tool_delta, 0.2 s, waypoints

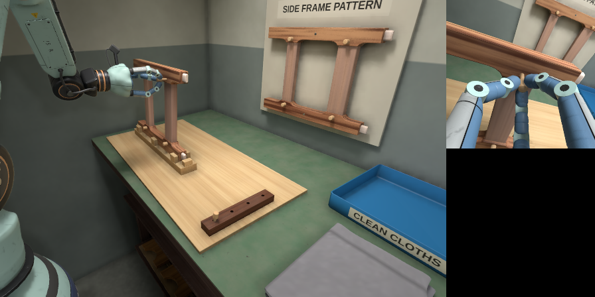R -214 161 820, 79 10 60, 58 20 -79, 8, tips 0 -9 145, 11 7 146, -11 8 146. Base. Camera 467, 0 45 89, 100 1 0

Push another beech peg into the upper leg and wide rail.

R501501503499500555492t500509495i482494490m516492490 B500500500
